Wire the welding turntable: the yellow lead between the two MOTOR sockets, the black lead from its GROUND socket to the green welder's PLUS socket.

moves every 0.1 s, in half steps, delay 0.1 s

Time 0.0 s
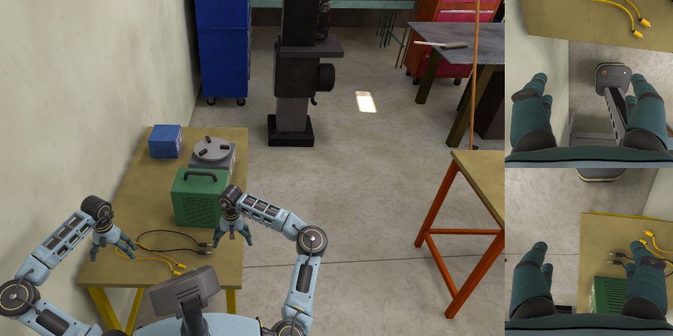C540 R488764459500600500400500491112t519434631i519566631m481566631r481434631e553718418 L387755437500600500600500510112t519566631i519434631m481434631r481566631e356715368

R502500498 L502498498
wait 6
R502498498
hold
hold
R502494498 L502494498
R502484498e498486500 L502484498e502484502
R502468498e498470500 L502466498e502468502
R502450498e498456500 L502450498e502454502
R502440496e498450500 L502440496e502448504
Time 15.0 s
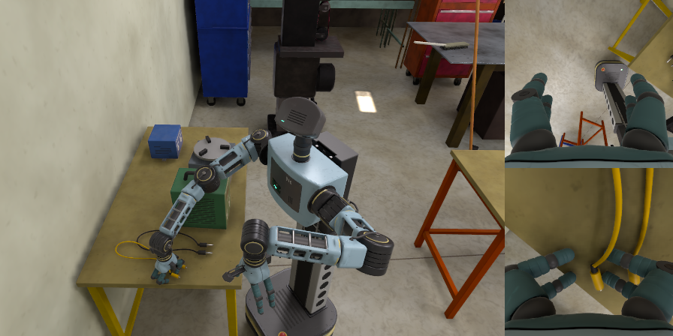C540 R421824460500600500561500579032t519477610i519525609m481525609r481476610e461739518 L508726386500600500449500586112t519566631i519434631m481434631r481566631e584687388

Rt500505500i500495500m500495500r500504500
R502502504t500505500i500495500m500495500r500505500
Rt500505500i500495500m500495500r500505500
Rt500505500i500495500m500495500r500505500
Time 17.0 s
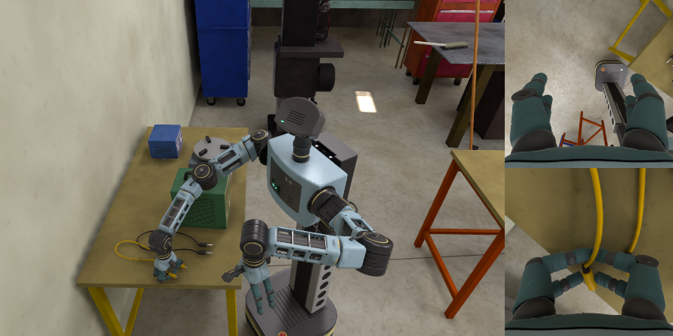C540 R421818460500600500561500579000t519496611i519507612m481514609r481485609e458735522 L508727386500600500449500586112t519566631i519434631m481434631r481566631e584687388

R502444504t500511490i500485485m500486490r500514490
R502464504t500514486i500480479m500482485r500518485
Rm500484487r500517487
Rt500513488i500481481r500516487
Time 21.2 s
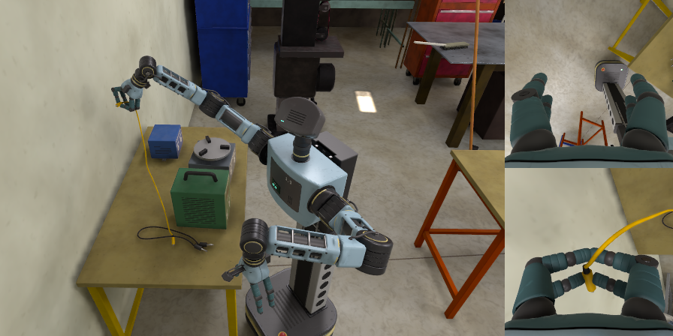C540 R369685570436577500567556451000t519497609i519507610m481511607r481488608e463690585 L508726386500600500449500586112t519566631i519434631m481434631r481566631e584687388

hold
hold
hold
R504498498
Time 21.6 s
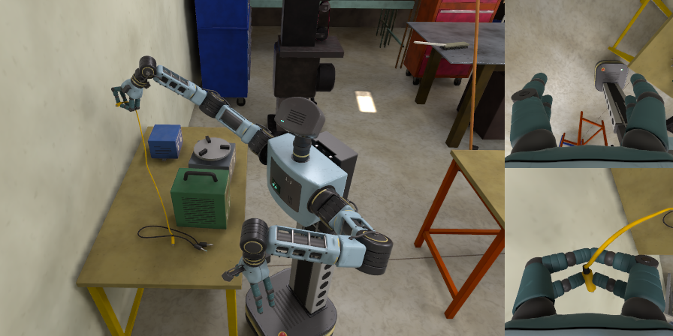C540 R369685570436577500567556451000t519497609i519507610m481511607r481488608e463690585 L508726387500600500449500586112t519566631i519434631m481434631r481566631e584687388

hold
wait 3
R506478498498502504500
R508456496498504508500
R510426494496504512500
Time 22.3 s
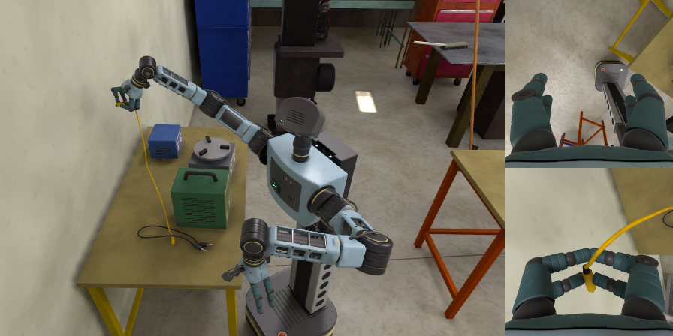C540 R369683570435576500566556450000t519497609i519507610m481511607r481488608e463689584 L508726387500600500449500586112t519566631i519434631m481434631r481566631e584687388

R512408492495506516500
R512394490495506520500
R512394490495508520500
R512404492495506518500
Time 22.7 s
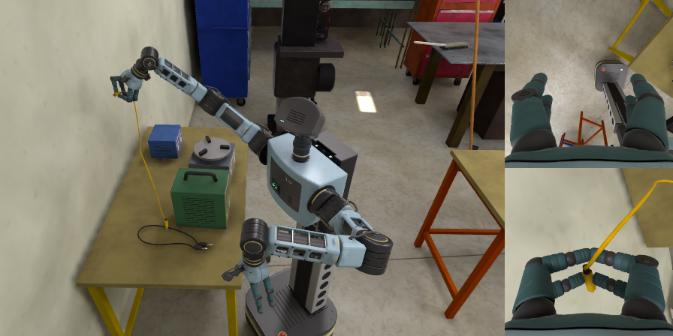C540 R370668568429570500559560447000t519497609i519507610m481511607r481488608e464682578 L508726387500600500449500586112t519566631i519434631m481434631r481566631e584687388

R510422494495506514500
R506450496
R504474500
hold
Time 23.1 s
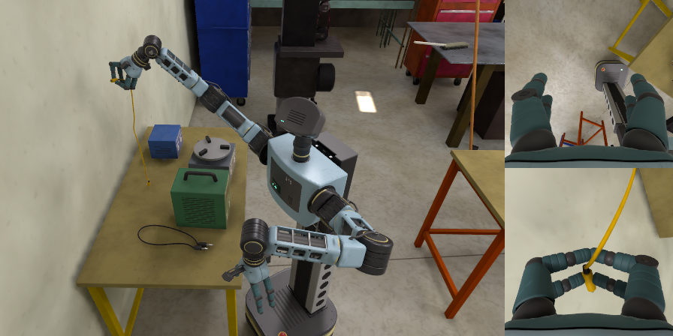C540 R371656567424565500553563443000t519497609i519507610m481511607r481488608e466676572 L508726386500600500449500586112t519566631i519434631m481434631r481566631e584687388

hold
R504500502500500502500
hold
hold
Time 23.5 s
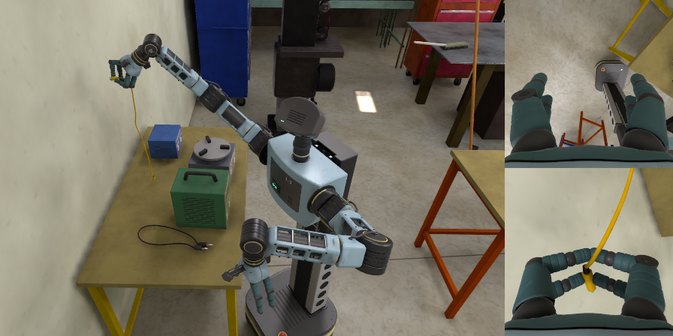C540 R371656568423564500553563443000t519497609i519507610m481511607r481488608e466676573 L508726386500600500449500586112t519566631i519434631m481434631r481566631e584687388

R504498500
hold
hold
hold
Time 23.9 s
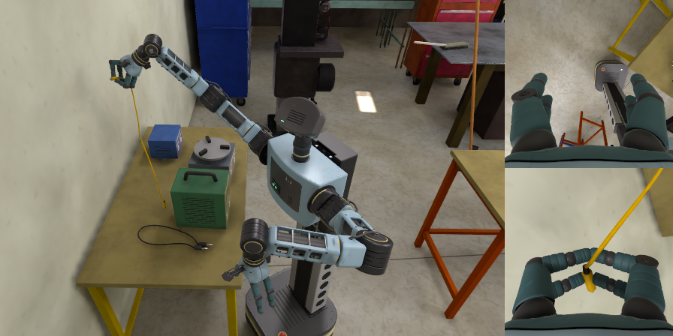C540 R371655568423564500552563443000t519497609i519507610m481511607r481488608e466676573 L508726386500600500449500586112t519566631i519434631m481434631r481566631e584687388

hold
hold
hold
hold
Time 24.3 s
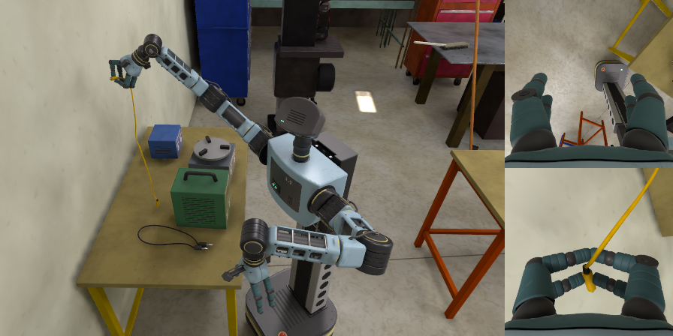C540 R371655568423564500552563443000t519497609i519507610m481511607r481488608e466676573 L508726386500600500449500586112t519566631i519434631m481434631r481566631e584687388

hold
hold
hold
hold
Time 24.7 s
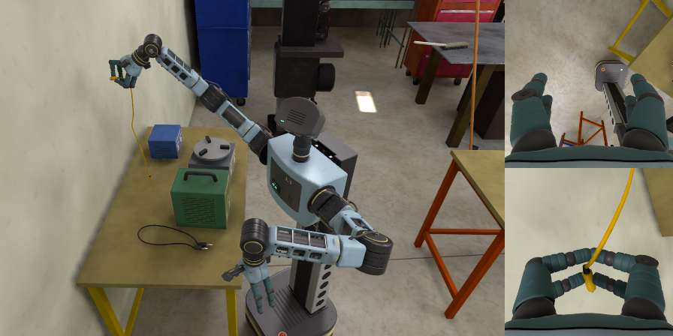C540 R371655568423564500552563443000t519497609i519507610m481511607r481488608e466676573 L508726386500600500449500586112t519566631i519434631m481434631r481566631e584687388

hold
hold
hold
hold
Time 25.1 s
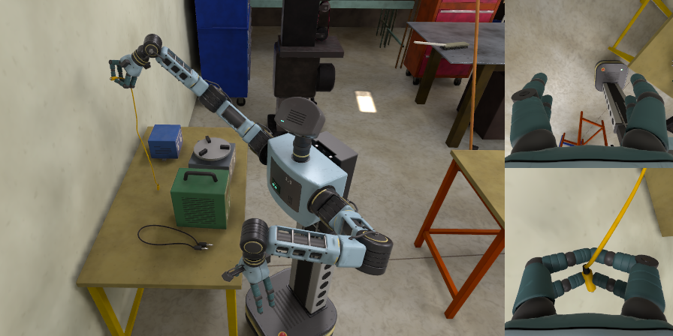C540 R371655568423564500552563443000t519497609i519507610m481511607r481488608e466676573 L508726386500600500449500586112t519566631i519434631m481434631r481566631e584687388

hold
hold
hold
hold
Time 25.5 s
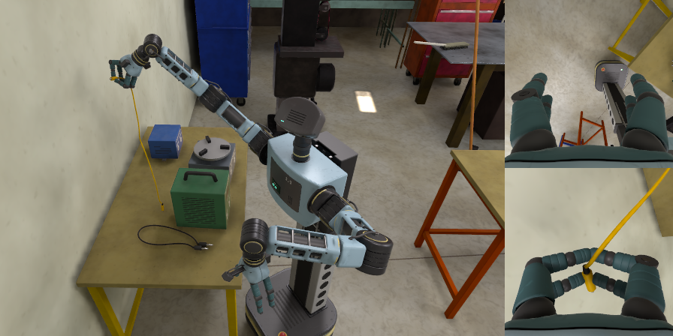C540 R371655567423564500552563443000t519497609i519507610m481511607r481488608e466676573 L508726386500600500449500586112t519566631i519434631m481434631r481566631e584687388

hold
hold
hold
hold
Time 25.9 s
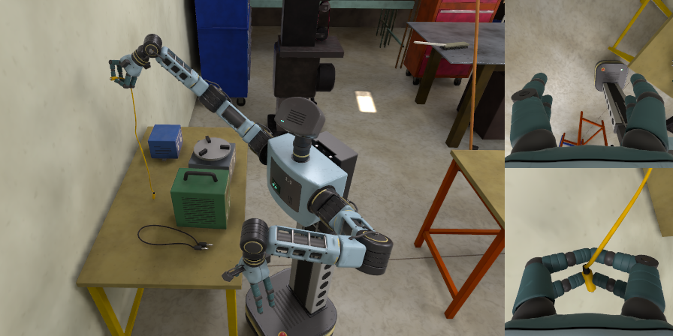C540 R371655568423564500552563443000t519497609i519507610m481511607r481488608e466676573 L508726386500600500449500586112t519566631i519434631m481434631r481566631e584687388

hold
hold
hold
hold
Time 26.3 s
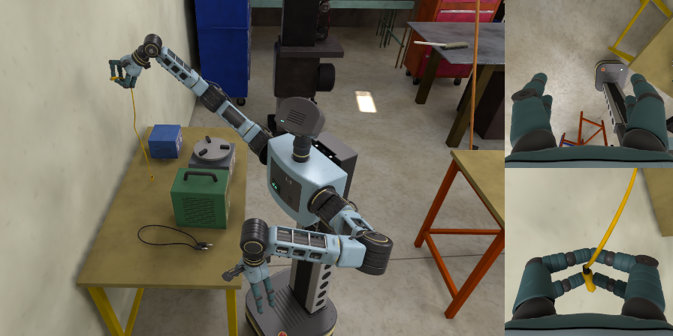C540 R371655568423564500552563443000t519497609i519507610m481511607r481488608e466676573 L508726386500600500449500586112t519566631i519434631m481434631r481566631e584687388

hold
hold
hold
hold
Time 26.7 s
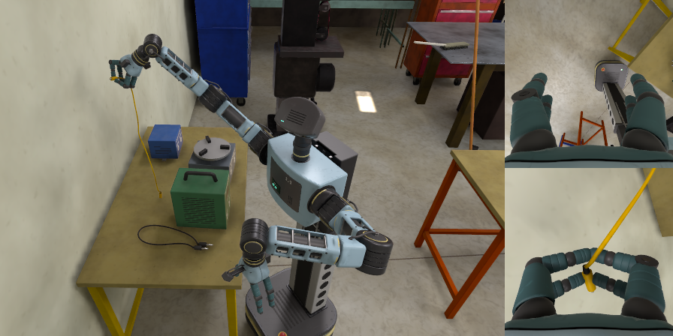C540 R371655568423564500552563443000t519497609i519507610m481511607r481488608e466676573 L508726386500600500449500586112t519566631i519434631m481434631r481566631e584687388

hold
hold
hold
hold
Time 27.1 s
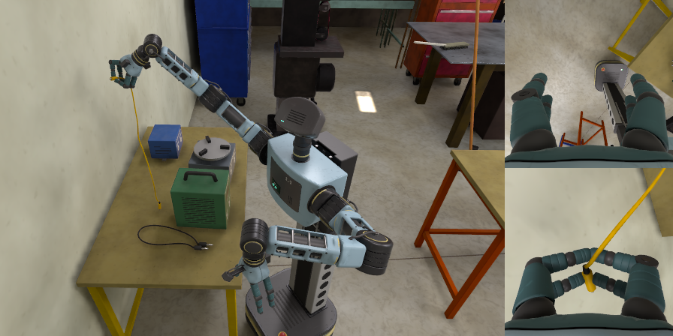C540 R371655567423564500552563443000t519497609i519507610m481511607r481488608e466676573 L508726386500600500449500586112t519566631i519434631m481434631r481566631e584687388

hold
hold
hold
hold
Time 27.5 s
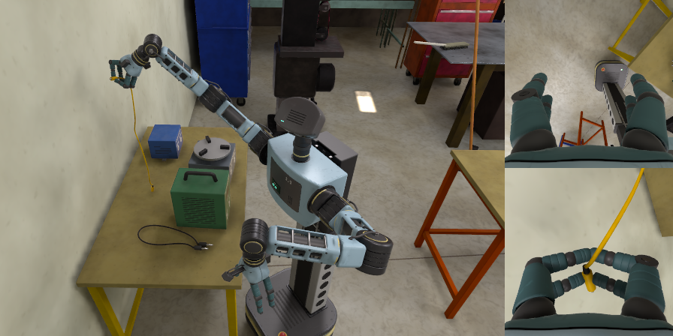C540 R371655568423564500552563443000t519497609i519507610m481511607r481488608e466676573 L508726386500600500449500586112t519566631i519434631m481434631r481566631e584687388

hold
hold
hold
hold
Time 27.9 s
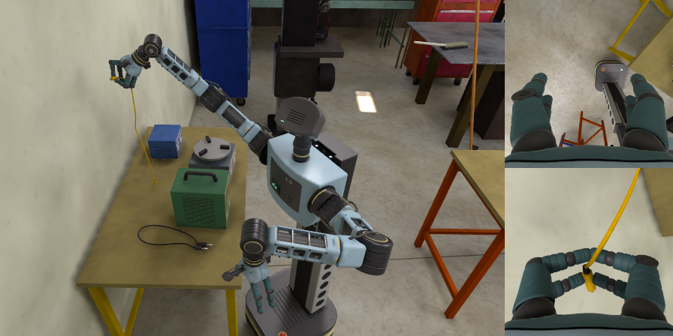C540 R371655568423564500552563443000t519497609i519507610m481511607r481488608e466676573 L508726386500600500449500586112t519566631i519434631m481434631r481566631e584687388

hold
hold
hold
hold
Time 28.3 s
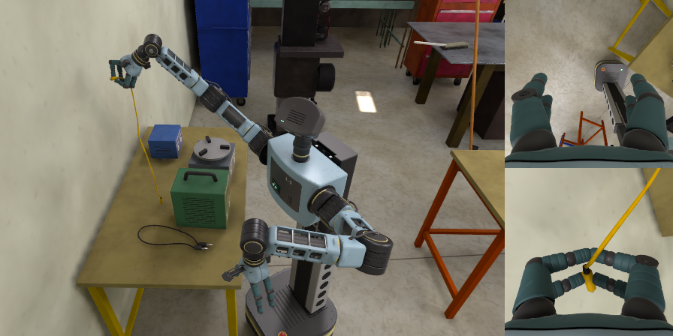C540 R371655568423564500552563443000t519497609i519507610m481511607r481488608e466676573 L508726386500600500449500586112t519566631i519434631m481434631r481566631e584687388

hold
hold
hold
hold
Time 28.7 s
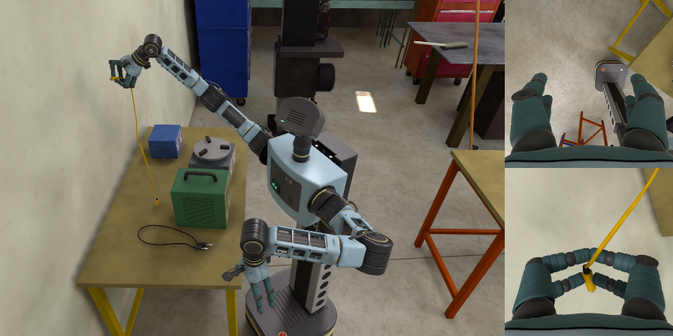C540 R371655568423564500552563443000t519497609i519507610m481511607r481488608e466676573 L508726386500600500449500586112t519566631i519434631m481434631r481566631e584687388

hold
hold
hold
hold
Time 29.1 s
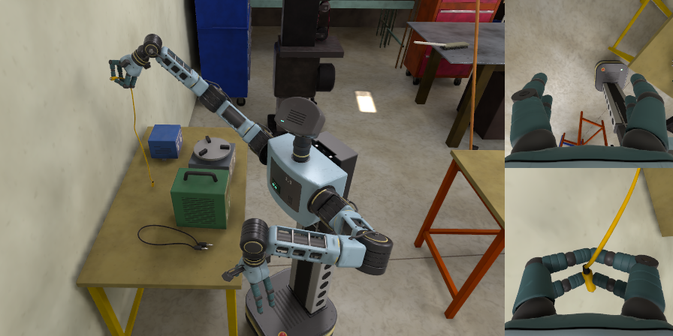C540 R371655568423564500552563443000t519497609i519507610m481511607r481488608e466676573 L508726386500600500449500586112t519566631i519434631m481434631r481566631e584687388

hold
hold
hold
hold
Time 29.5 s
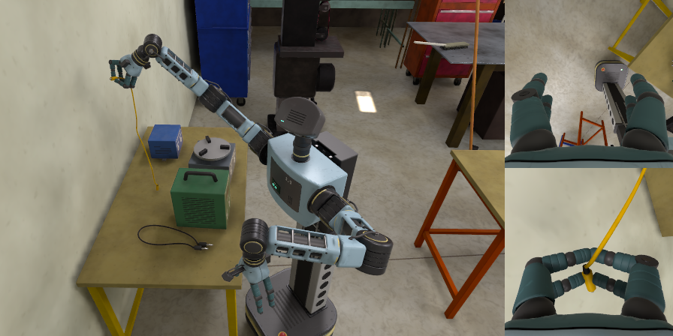C540 R371655568423564500552563443000t519497609i519507610m481511607r481488608e466676573 L508726386500600500449500586112t519566631i519434631m481434631r481566631e584687388

hold
hold
hold
hold
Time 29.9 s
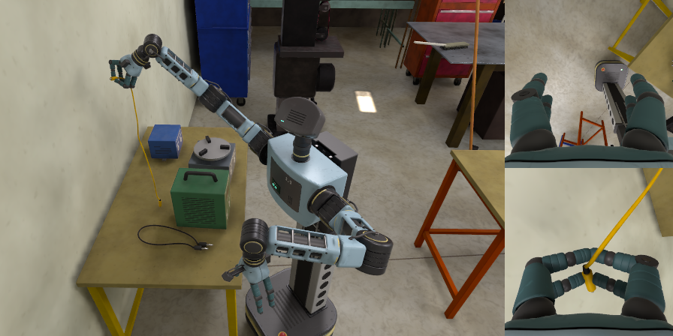C540 R371655568423564500552563443000t519497609i519507610m481511607r481488608e466676573 L508726386500600500449500586112t519566631i519434631m481434631r481566631e584687388

hold
hold
hold
hold
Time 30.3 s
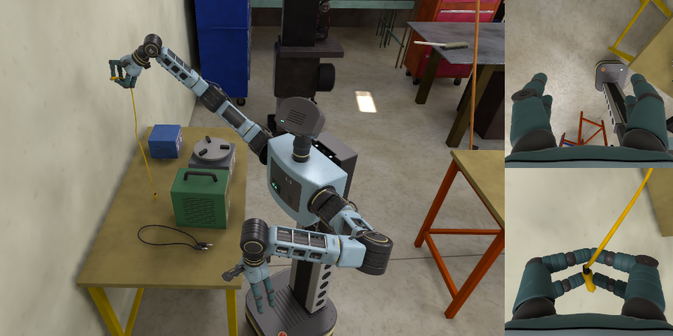C540 R371655568423564500552563443000t519497609i519507610m481511607r481488608e466676573 L508726386500600500449500586112t519566631i519434631m481434631r481566631e584687388

hold
R522506505498504500500
R544518510492506498500
R563544516486512497500
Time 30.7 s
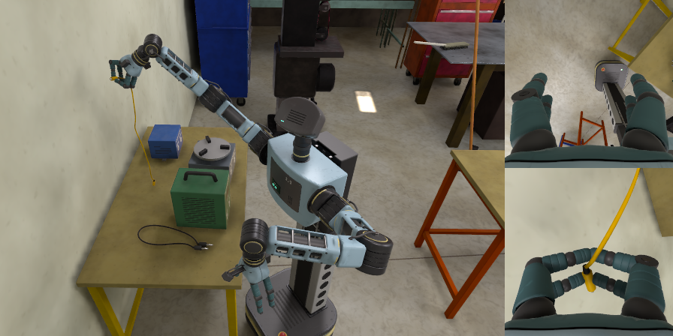C540 R373656568423564501552563442000t519497609i519507610m481511607r481488608e466679578 L508727386500600500449500586112t519566631i519434631m481434631r481566631e584687388

R571570519482516491500
R565596520479518487500
R553612514479520483500
R538604511481516483500e518558555
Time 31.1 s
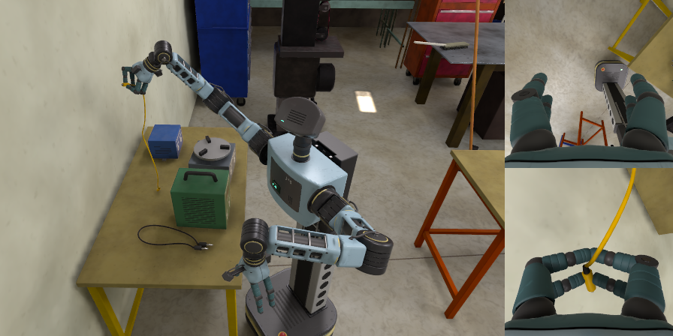C540 R383668571426567501549555432000t519497609i519507610m481511607r481488608e468691593 L508726387500600500449500586112t519566631i519434631m481434631r481566631e584687388

R526584507485514485500
R518552503490508488500
R512526502
hold
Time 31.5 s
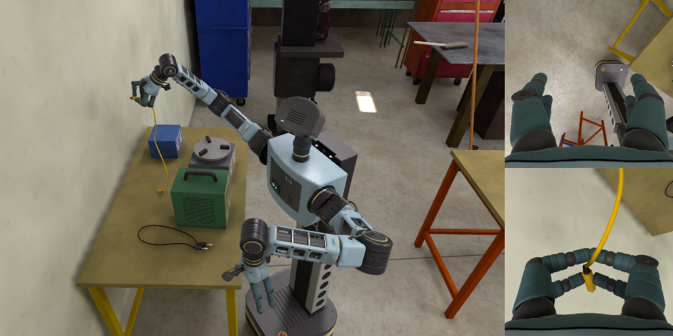C540 R387681572431573501547546424000t519497609i519507610m481511607r481488608e470697598 L508726387500600500449500586112t519566631i519434631m481434631r481566631e584687388

hold
hold
hold
hold
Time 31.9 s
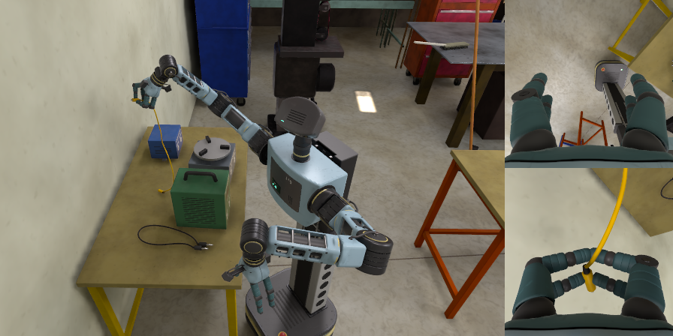C540 R387682572432573501547545424000t519497609i519507610m481511607r481488608e470697598 L508726386500600500449500586112t519566631i519434631m481434631r481566631e584687388

hold
hold
hold
B498495501
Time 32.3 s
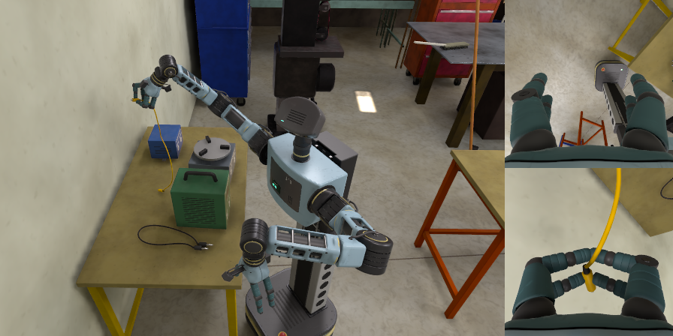C540 R387682572432573501547545424000t519497609i519507610m481511607r481488608e470697598 L508726387500600500449500586112t519566631i519434631m481434631r481566631e584687388

B494486502
B489476504
B484466506
B481458508
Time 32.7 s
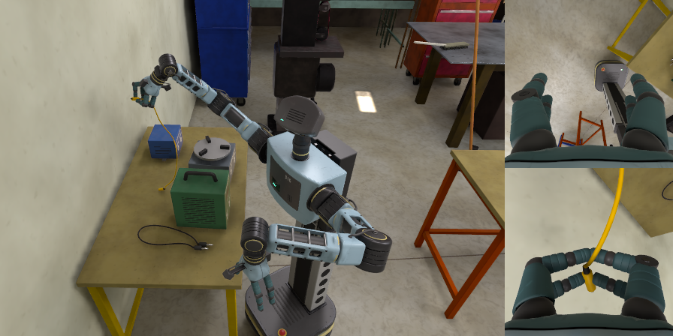C540 R386681576432573501548545425000t519497609i519507610m481511607r481488608e468697607 L509727393500600501448499585112t519566631i519434631m481434631r481566631e584687399

B478451509
B476445510
B474442510
B474441510
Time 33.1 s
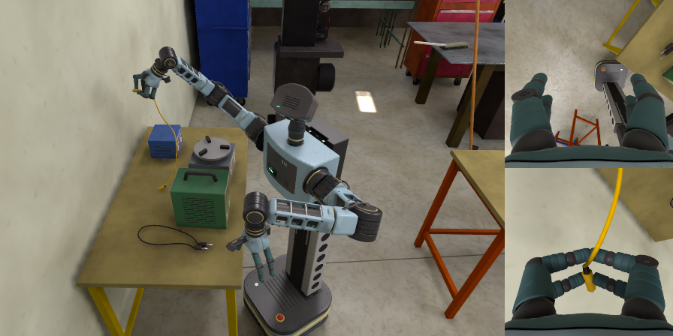C540 R381682597432573498550545426000t519497609i519507610m481511607r481488608e462697630 L509726417500600500446500584112t519566631i519434631m481434631r481566631e584687425

B474442510
B475444510
B477448510
B480454508
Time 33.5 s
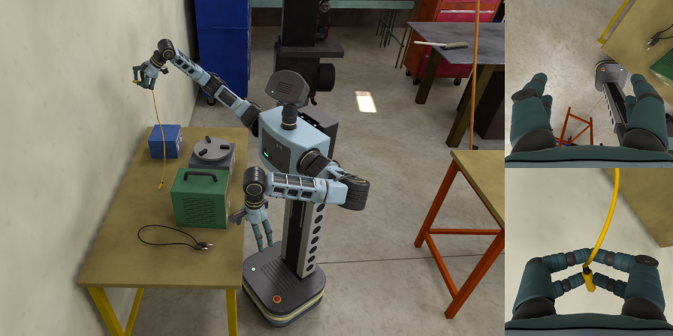C540 R375682620432573496552545427000t519497609i519507610m481511607r481488608e455697653 L508726443500600500443500582112t519566631i519434631m481434631r481566631e583687452

B483462507
B487472505
B492482504
B496492501
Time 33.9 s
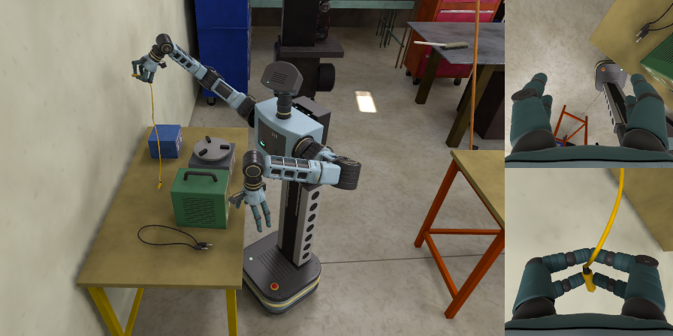C540 R370682633432573495554544428000t519497609i519507610m481511607r481488608e451697666 L507726459500600500442500581112t519566631i519434631m481434631r481566631e582687467

hold
hold
hold
hold
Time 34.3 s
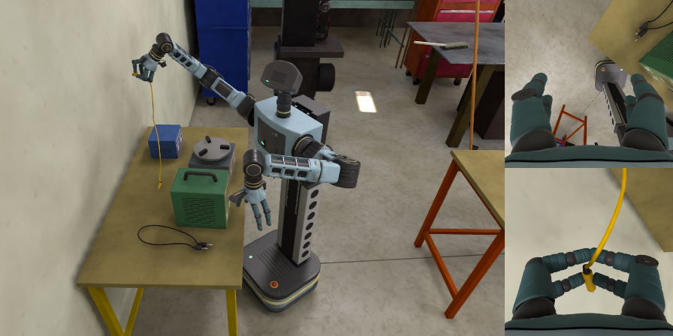C540 R371682632432573495554545429000t519497609i519507610m481511607r481488608e451697666 L507727459500600500441500581112t519566631i519434631m481434631r481566631e582687467

hold
hold
hold
hold
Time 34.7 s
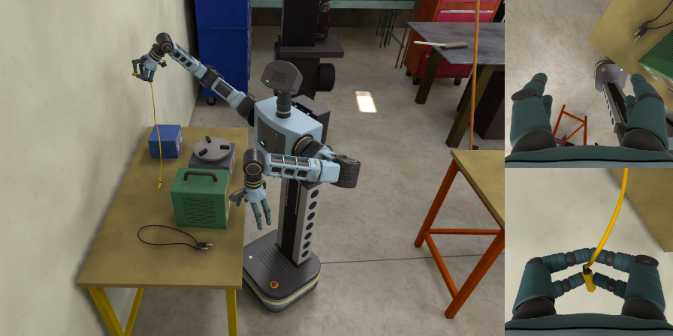C540 R370682634432573495554545428000t519497609i519507610m481511607r481488608e451697666 L507726460500600500441500581112t519566631i519434631m481434631r481566631e582687467

hold
hold
hold
hold
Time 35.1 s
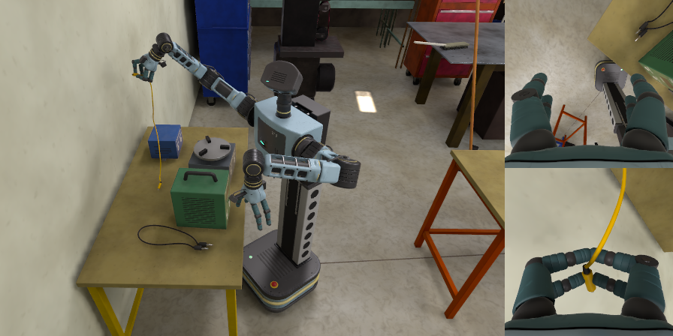C540 R370682633432573495554545429000t519497609i519507610m481511607r481488608e451697666 L507726459500600500441500581112t519566631i519434631m481434631r481566631e582687467

hold
hold
R512514510500504498500
R523534521498508494500
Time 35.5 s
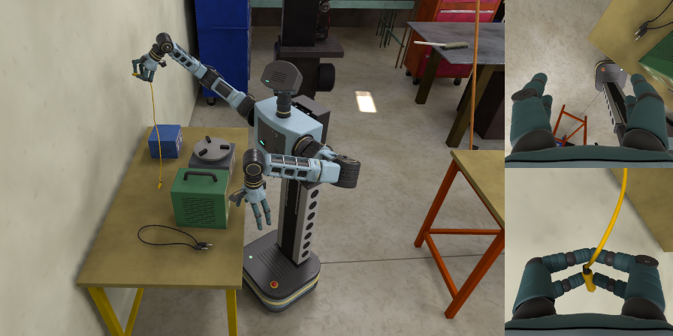C540 R370682633432573495554545429000t519497609i519507610m481511607r481488608e451697667 L507726459500600500441500581112t519566631i519434631m481434631r481566631e582687467

R539562537496512490500
R552586550493516486500
R560600560493520484500
R564608564491522482500
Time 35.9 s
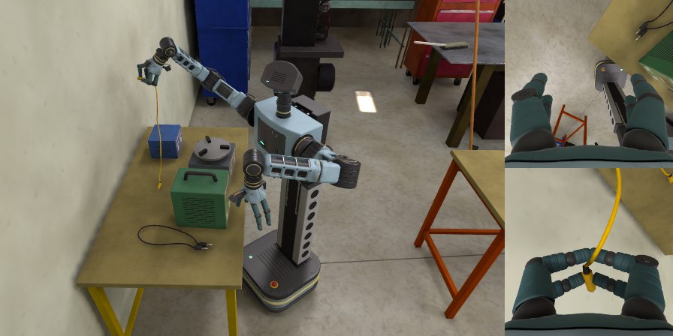C540 R376693639436577498551540424000t519497609i519507610m481511607r481488608e455707674 L507726459500600500441500581112t519566631i519434631m481434631r481566631e582687467

R565612566491522482500
R565614566491524480500
R565614566491524478500e557580534
R564614564491526478500
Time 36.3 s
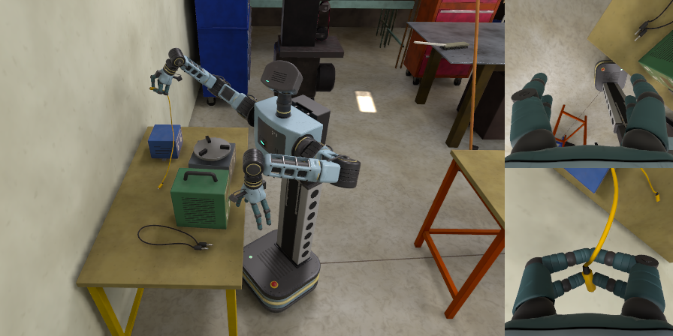C540 R387712650443582502543532416000t519497609i519507610m481511607r481488608e465721682 L507726459500600500441500581112t519566631i519434631m481434631r481566631e582687467

R562614562491526478500e567560527
R560616562491528478500e581542531
R560616564491528476500e591524533
R561614566491530476500e589506529
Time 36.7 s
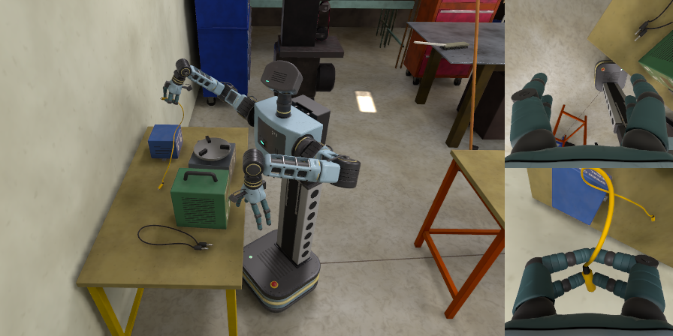C540 R397732661454589506533523408000t519497609i519507610m481511607r481488608e478730687 L507726459500600500441500581112t519566631i519434631m481434631r481566631e582687467

R561612566489530476500e587506523
R559614566489530476500e575514513
R554616564489530476500
R552618562489532474500
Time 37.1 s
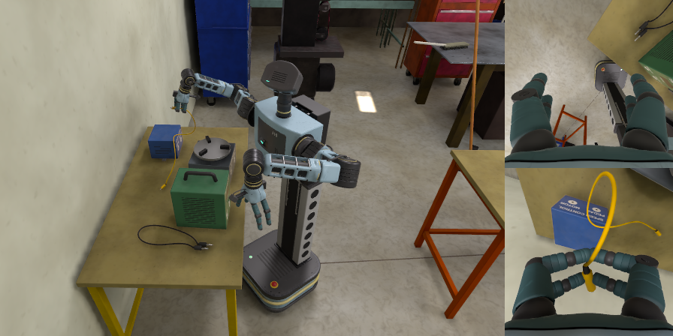C540 R406751672468594507519513403000t519497609i519507610m481511607r481488608e491732690 L507726459500600500441500581112t519566631i519434631m481434631r481566631e582687467

R546622558489532474500e544516500
R542624556489532476500e532514499
R536628553491530476500e520516497
R532630551491530476500e506516496
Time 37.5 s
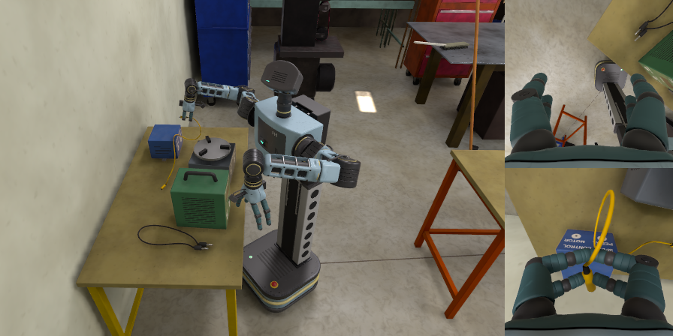C540 R414772682483598505502506400000t519497609i519507610m481511607r481488608e498735690 L507726459500600500441500581112t519566631i519434631m481434631r481566631e582687467

R528632549491530476500e494512496
R522632547491530478500e484514495
R505630538493524482500e468518491
R491624528496518488500
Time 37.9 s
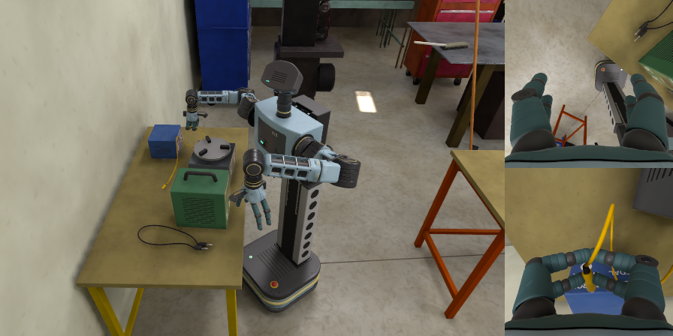C540 R418795690497600501485501401000t519497609i519507610m481511607r481488608e495737689 L507726459500600500441500581112t519566631i519434631m481434631r481566631e582687467

R481602517498512494500
R476574507
R482542503
hold
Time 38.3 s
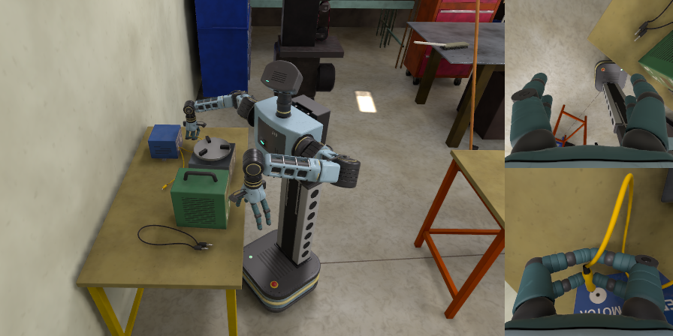C540 R415812693502600500479500402000t519497609i519506610m481511607r481488608e487739687 L507726459500600500441500581112t519566631i519434631m481434631r481566631e582687467

R498504500
hold
hold
Rt500511490i500483484m500487490r500514489
